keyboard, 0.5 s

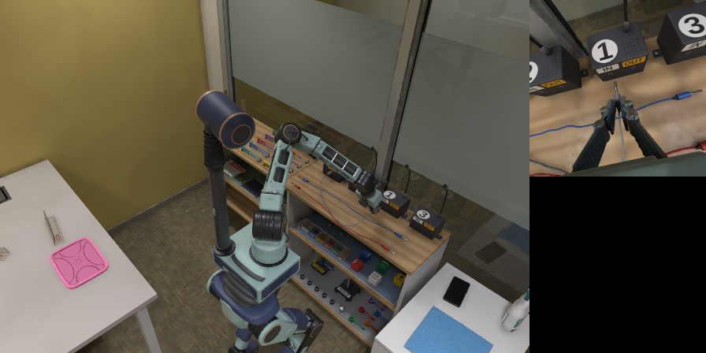R 482 1294 1340, 35 88 33, 68 1 -73, 12. Base. Camera 1351, -1 63 77, 100 1 0

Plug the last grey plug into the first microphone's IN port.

> d3 r3 w7 q2 x12
